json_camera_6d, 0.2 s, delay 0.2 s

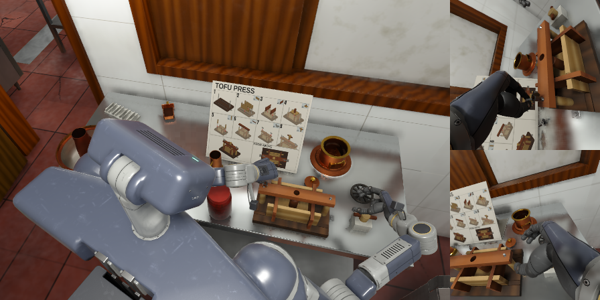R 453 173 1096, -66 10 75, 49 -69 53, 53, tips 14 12 124, 24 81 126, 6 81 125, -10 40 66, -22 39 59. L 143 102 1187, -1 22 98, -95 29 -8, 0, tips 15 -40 124, 17 -54 125, 6 -45 62, -10 -43 56, -22 -42 51. Base. Camera 1179, -2 -61 -79
{"right": {"position": [0.453, 0.173, 1.096], "rotation": [-0.570, -0.716, -0.403, 0.494, -0.691, 0.528], "gripper": 0.053, "thumb": [0.014, 0.012, 0.124], "index": [0.024, 0.081, 0.126], "middle": [0.006, 0.081, 0.125], "ring": [-0.010, 0.040, 0.066], "little": [-0.022, 0.039, 0.059]}, "left": {"position": [0.143, 0.102, 1.187], "rotation": [0.304, 0.931, -0.201, -0.953, 0.294, -0.077], "gripper": 0.000, "thumb": [0.015, -0.040, 0.124], "index": [0.017, -0.054, 0.125], "middle": [0.006, -0.045, 0.062], "ring": [-0.010, -0.043, 0.056], "little": [-0.022, -0.042, 0.051]}, "base": [0.000, 0.000, 0.000]}

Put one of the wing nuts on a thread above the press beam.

{"right": {"position": [0.453, 0.173, 1.096], "rotation": [-0.571, -0.716, -0.403, 0.494, -0.691, 0.527], "gripper": 0.054, "thumb": [0.015, 0.012, 0.124], "index": [0.024, 0.081, 0.126], "middle": [0.006, 0.080, 0.125], "ring": [-0.010, 0.040, 0.065], "little": [-0.021, 0.039, 0.059]}, "left": {"position": [0.142, 0.101, 1.188], "rotation": [0.304, 0.931, -0.202, -0.953, 0.294, -0.077], "gripper": 0.000, "thumb": [0.017, -0.049, 0.121], "index": [0.018, -0.045, 0.122], "middle": [0.006, -0.045, 0.062], "ring": [-0.010, -0.043, 0.056], "little": [-0.022, -0.042, 0.051]}, "base": [0.000, 0.000, 0.000]}
